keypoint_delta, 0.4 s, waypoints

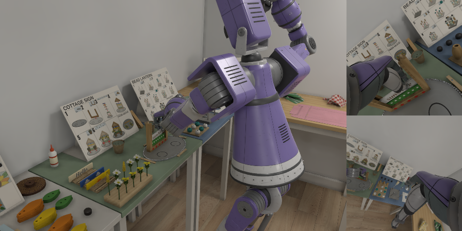R 369 211 1530, 0 100 0, -68 0 73, 96, tips 15 -12 123, 21 106 124, 4 106 125, -13 107 122. L -65 705 1498, -10 99 6, 85 12 -51, 1, tips 15 -38 125, 21 -54 126, 4 -55 125, -10 -40 66. Base. Camera 799, 0 39 92, 100 0 0

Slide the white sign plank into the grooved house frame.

R500500500 L500508500497499502504500498t500488496i499507498m500505498r500500500
